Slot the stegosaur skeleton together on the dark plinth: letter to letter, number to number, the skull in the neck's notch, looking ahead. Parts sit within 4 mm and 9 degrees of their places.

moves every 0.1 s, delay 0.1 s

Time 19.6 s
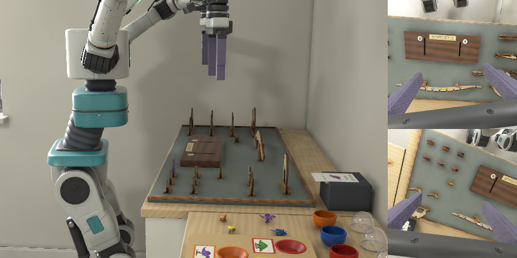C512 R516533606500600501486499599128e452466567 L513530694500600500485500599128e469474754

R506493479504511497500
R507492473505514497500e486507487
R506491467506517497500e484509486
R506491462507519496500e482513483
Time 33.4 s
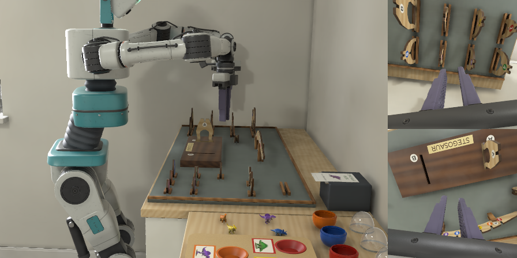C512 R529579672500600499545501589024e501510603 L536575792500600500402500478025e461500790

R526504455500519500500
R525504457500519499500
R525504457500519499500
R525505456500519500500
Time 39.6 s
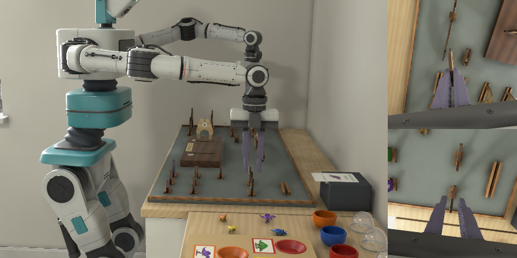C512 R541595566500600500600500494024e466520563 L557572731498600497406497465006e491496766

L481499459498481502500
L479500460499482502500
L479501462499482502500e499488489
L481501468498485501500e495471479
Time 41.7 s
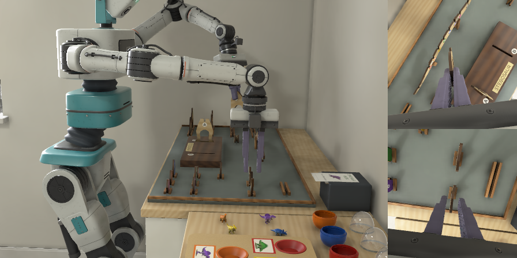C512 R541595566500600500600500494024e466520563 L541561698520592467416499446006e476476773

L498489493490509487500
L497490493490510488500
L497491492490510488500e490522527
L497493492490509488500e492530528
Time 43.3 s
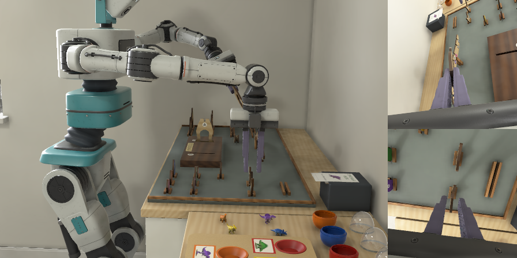C512 R541595566500600500600500493024e466520563 L538553691537563432416554504006e467501796

L513487496506514475500
L522478495497501483500
L526473496493495486500
L525472497492494486500
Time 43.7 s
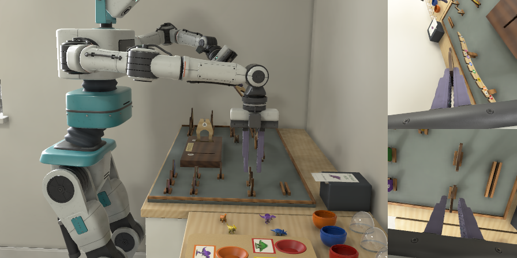C512 R541595566500600500600500493024e466520563 L544548690545556430440577522006e467502796

L523470500492494486500
L522469501493494487500
L521469503493494487500
L518468503493495486500
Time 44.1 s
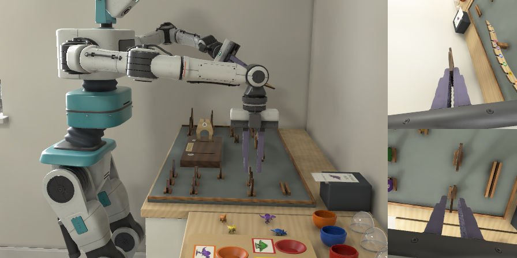C512 R541595566500600500600500494024e466520563 L554535689560537429455589509006e467502796

L512466500492497486500
L507464497491500486500
L504463497490501486500e503532501
L503462498490500486500
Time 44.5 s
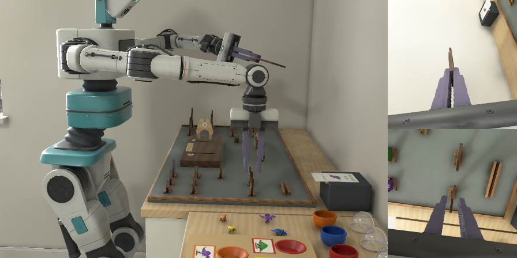C512 R541595566500600500600500494024e466520563 L559521689569515429474597496006e468510797

L501462501490499486500
L499461501491500486500e503537496
L498462503491500486500e504540492
L499467506496498483500e504535490
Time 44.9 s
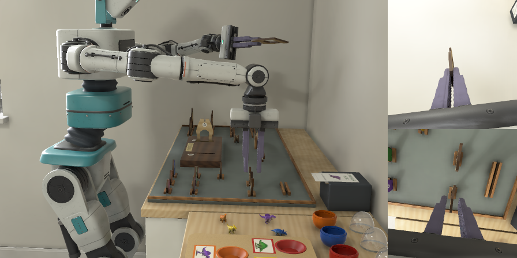C512 R541595566500600500600500494024e466520563 L559503689569489428496598481006e470529796

L499480504513494474500e502521494
L499493501529490466500e500502500
L500498500535488463500e500490502
L500499500536488462500
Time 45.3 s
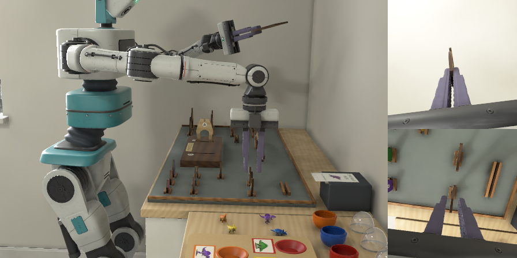C512 R541595566500600500600500493024e466520563 L559496690568478430531595501006e470533795

L500500500536489463500
L500500500536488463500
L500500500537488463500
L500500500537488463500
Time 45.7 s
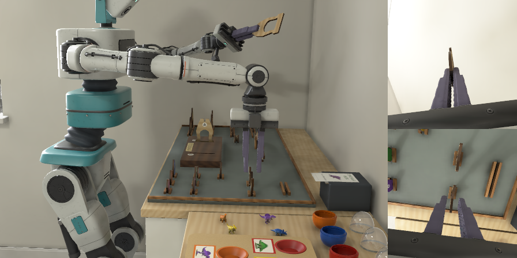C512 R541595566500600500600500494024e466520563 L559496690568477430570549552006e470529796

L500500501536488463500
L500500500536488463500
L500500500536488463500e499484502
L500500500536488464500
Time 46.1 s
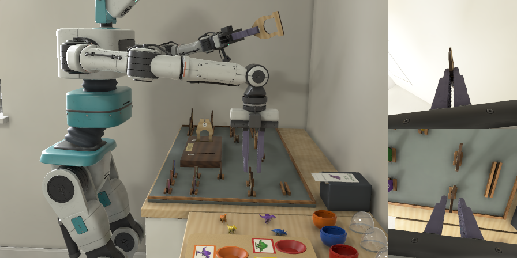C512 R541595566500600500600500494024e466520563 L559496690568478430564472571006e469524797

L500500500536488464500
L500500500536488463500
L500500500536489463500
L500499500536489463500
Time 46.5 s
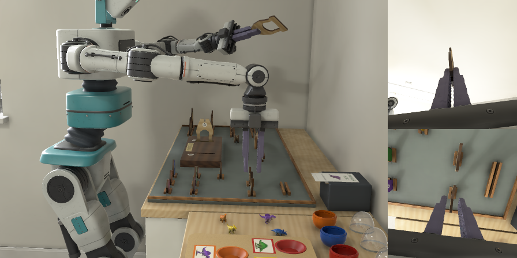C512 R541595566500600500600500494024e466520563 L559496690568478430519413546006e469517797

L500499500536488463500
L500500500531489467500e499484499
L499500500518494481500
hold
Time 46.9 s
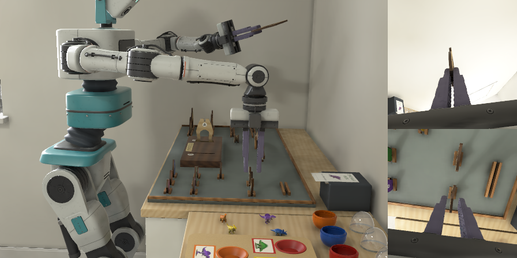C512 R541595566500600500600500494024e466520563 L559496690568477430461408492006e468510797

hold
hold
L497506493501503503500
L494511486503505505500
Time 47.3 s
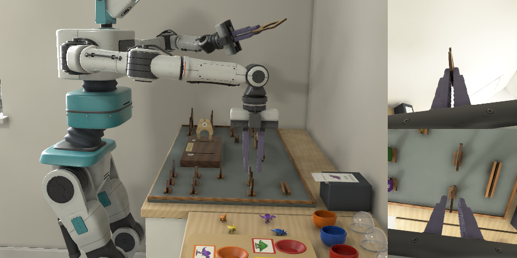C512 R541595566500600500600500494024e466520563 L559496690568478430460409490006e468510797

L493513484503506505500
L491514483503507506500
L488519478505510508500
L483523472507512510500
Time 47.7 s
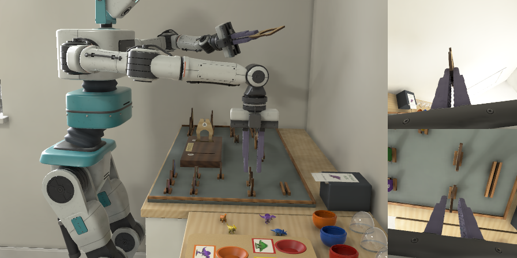C512 R541595566500600500600500493024e466520563 L556501684563486424466406489006e469510796

L480526469508513510500
L478527470508512510500
L478528472509512510500
L477528474510512510500
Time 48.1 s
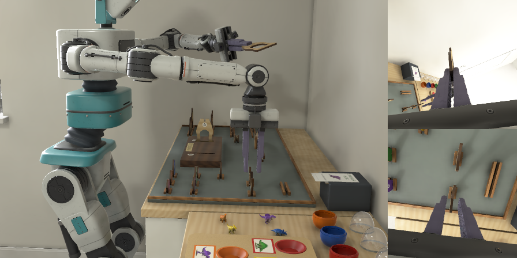C512 R541595566500600500600500494024e466520563 L546514669547506412479404483006e475507792

L476529476511511510500
L475529478512510510500
L475530481513510509500
L476530484513510509500
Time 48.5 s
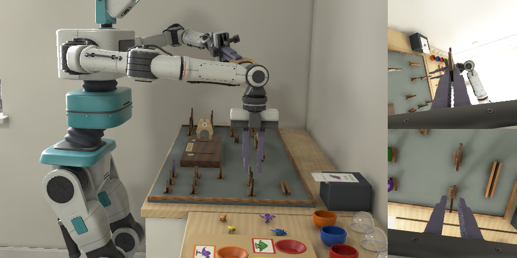C512 R541595566500600500600500494024e466520563 L537525660531524408489405471006e478502787

L476530487513509508500
L476530489514508508500
L477530491515507507500
L478530494516507506500
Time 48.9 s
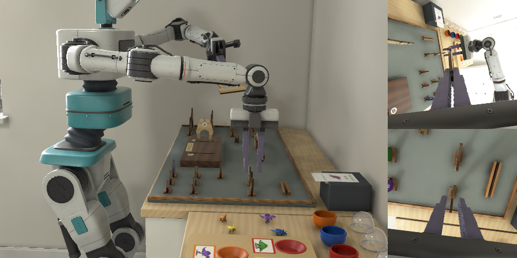C512 R541595566500600500600500494024e466520563 L527538654514546412495412453006e483496779

L479529497516507506500
L480527499516506506500
L481527500517505505500
L483526503518504503500
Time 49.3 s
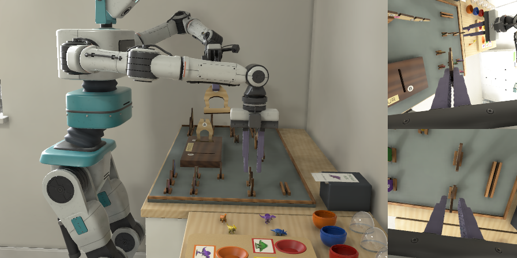C512 R541595566500600500600500493024e466520563 L517551653501566425498425434006e486488769

L485524505518504502500
L487522507518503502500
L490521509518502501500
L492519510518502499500
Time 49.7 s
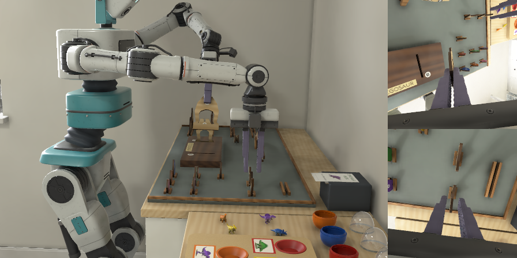C512 R541595566500600500600500494024e466520563 L510563655493586449496448414006e488478753

L493516510518501498500
L495514511518500497500
L497512512518500496500
L499510511516500496500
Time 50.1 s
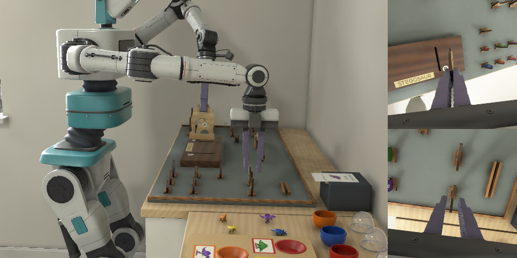C512 R541595566500600500600500494024e466520563 L507570660496596474494474404006e485471739

L500515507510500497500
L500522503
L500520500
L500513499
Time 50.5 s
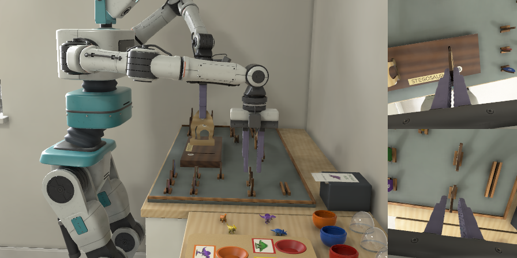C512 R541595566500600500600500494024e466520563 L507576662499599487493487401006e485471732

L500508500
L500504500
L500501500
hold
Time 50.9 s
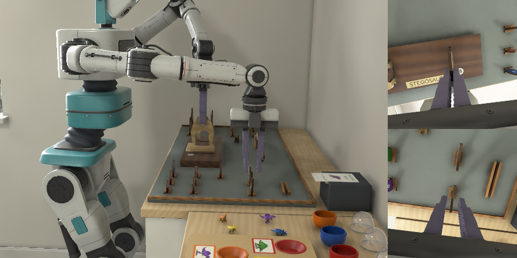C512 R541595566500600500600500494024e466520563 L507580662499599486493486401006e487472731

hold
Le504504503
L499500500e511514512
Le516523518
Le516528519
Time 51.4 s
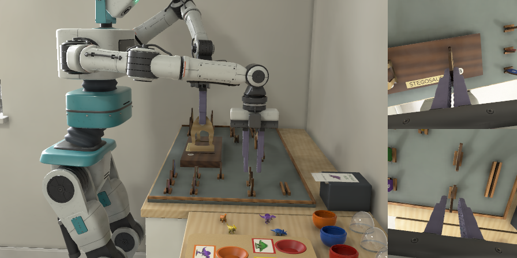C512 R541595566500600500600500493024e466520563 L507580662499599486493486401006e491478736

Le515531518
Le514533516
Le513534514
Le512536512
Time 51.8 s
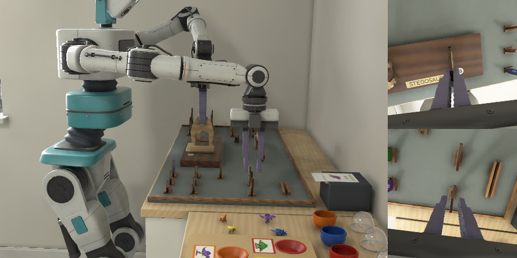C512 R541595566500600500600500494024e466520563 L507580662499599486493486401006e497492743

L501500500e508528508
Le503513504
hold
hold
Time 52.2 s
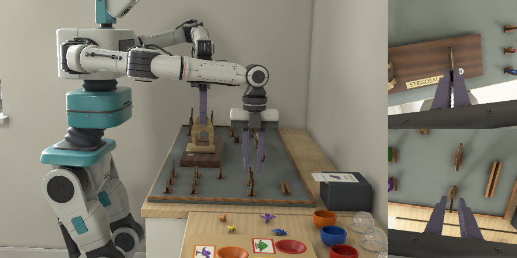C512 R541595566500600500600500493024e466520563 L508580662499599486493486401006e499499745

L499503500
L499505500501499500500
L500505500
L500504500500500500500
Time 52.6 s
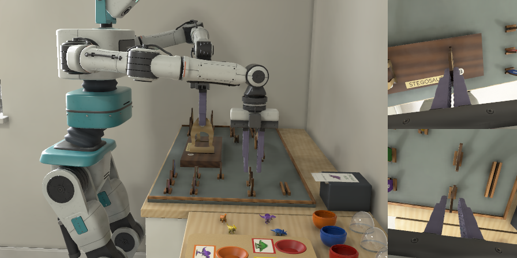C512 R541595566500600500600500494024e466520563 L507582662500599487494487401006e499499745

L500502499
L500501498
L500501498
L500501500
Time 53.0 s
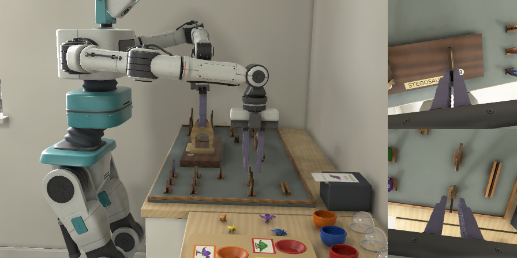C512 R541595566500600500600500494024e466520563 L507583662499599487494487401006e499500744

L500501503
L500501504
L500502501503500500500
L500503497507500500500
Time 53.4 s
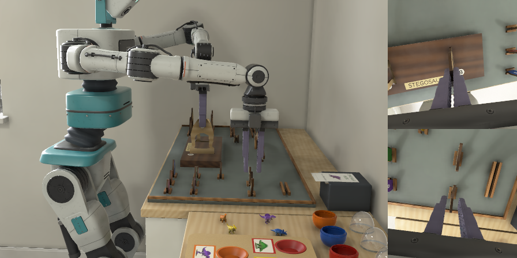C512 R541595566500600500600500494024e466520563 L507583662499599486494486401006e499500745

L499505493509500499500
L499507492509500499500
L499509493507500500500
L499510495505500500500
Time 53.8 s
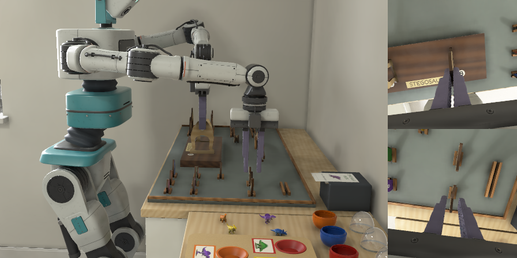C512 R541595566500600500600500493024e466520563 L507584660500600498494498400006e500499735

L499508497
L499505499501500500500
L499503500
L499501500
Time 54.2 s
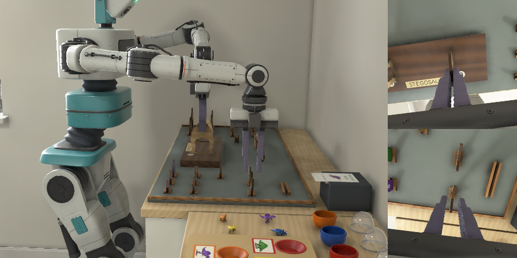C512 R541595566500600500600500494024e466520563 L507586659500600501494501400006e500500730

hold
hold
hold
L499501500500500500519
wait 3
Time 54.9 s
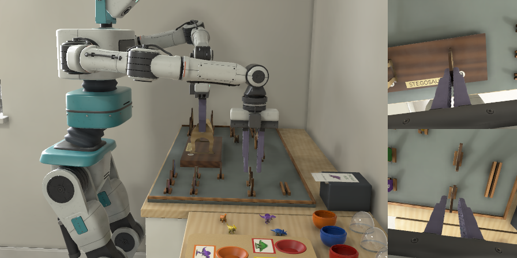C512 R541595566500600500600500494024e466520563 L507586659501600501494501400006e500500730

hold
L500500500
L500498500
L500493500
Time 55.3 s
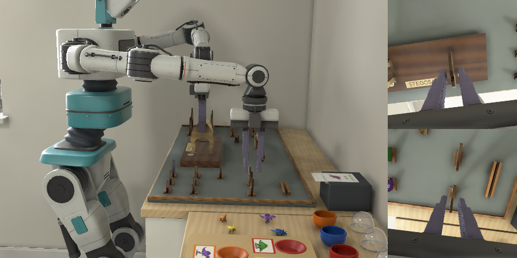C512 R541595566500600500600500493024e466520563 L507586659500600501494501400025e500500730

L500488499
L500482499
L501478500
L504481502500502500500
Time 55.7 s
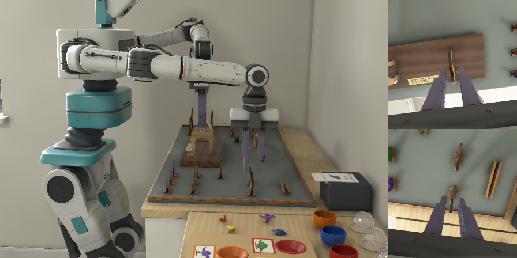C512 R541595566500600500600500493024e466520563 L507580658501600501494501400025e499497731

L509487503500505500500
L516493505500510500500
L521496506499515500500
L524498507499518500500
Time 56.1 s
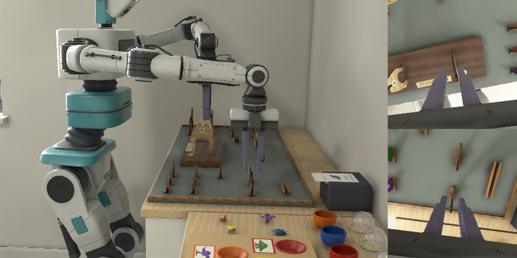C512 R541595566500600500600500494024e466520563 L512575660501600501483501402025e499495732

L524500507499518499500
L522501506499518499500
L521501506499518499500
L521502506499518499500
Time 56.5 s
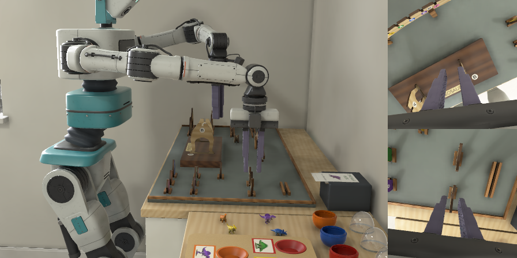C512 R541595566500600500600500494024e466520563 L522574663501600499456500410025e500499735

L521502506499518499500
L520502506499518499500
L519502505499518499500
L519503505499519499500
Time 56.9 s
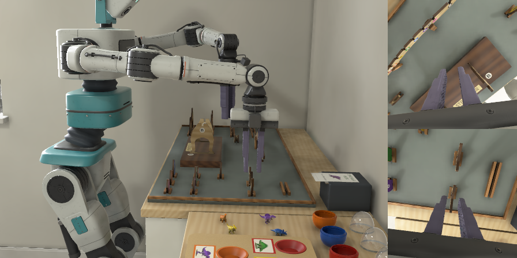C512 R541595566500600500600500494024e466520563 L532575666502600497431499427025e500502737

L519504506499519499500
L520504506499518499500
L520503506499518499500
L519504505499518499500
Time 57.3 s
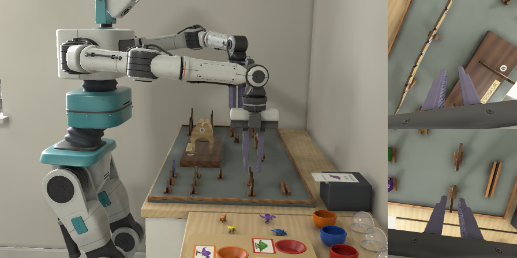C512 R541595566500600500600500493024e466520563 L541577668501600495414498449025e501506736

L519504505499518499500
L520505505499518499500
L520506506499518499500
L521507506499518499500
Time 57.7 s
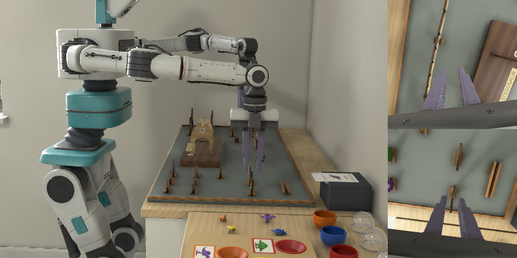C512 R541595566500600500600500493024e466520563 L548579671500600493404499471025e501508735

L521508506499518499500
L522510506499518498500
L521512506499517498500
L515512504500512499500
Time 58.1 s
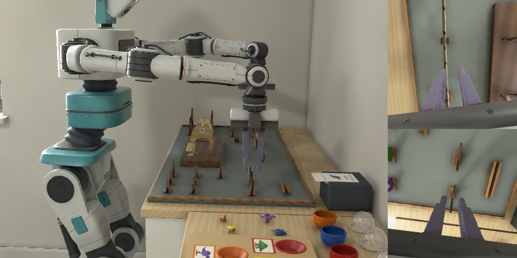C512 R541595566500600500600500494024e466520563 L558583674500600491400500501025e502514729

L509511503500506500500
L504507501
L501502500500500499500
L500500500
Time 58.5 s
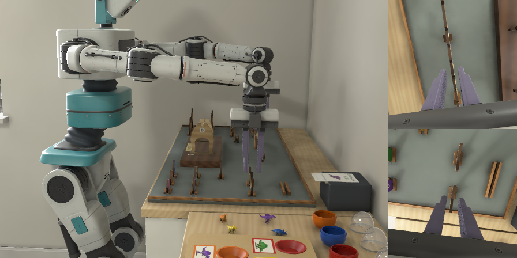C512 R541595566500600500600500494024e466520563 L561587674499600491400499507025e502516726

hold
L500501500
L500505500
L500510500
